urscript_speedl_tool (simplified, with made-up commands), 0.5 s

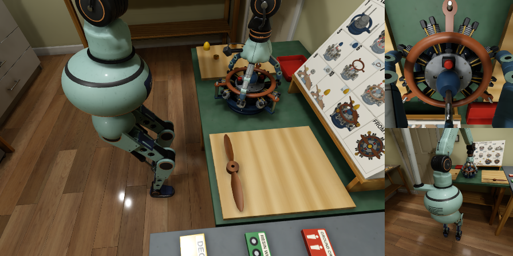R 178 450 615, -1 100 1, 42 -1 91, 142, tips 0 -97 137, 84 48 137, -84 49 137. Base. Camera 1342, -3 74 67, 100 4 0

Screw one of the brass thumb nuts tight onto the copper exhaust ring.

speedl(in_tool([0.055, 0.096, -0.106, 0.00, 0.00, -0.15]), a=5)
rq_move(0)
set_thumb([0.000, 0.022, 0.016])
set_index([-0.020, -0.010, 0.016])
set_middle([0.017, -0.010, 0.016])
set_base([0.000, 0.000, 0.000])
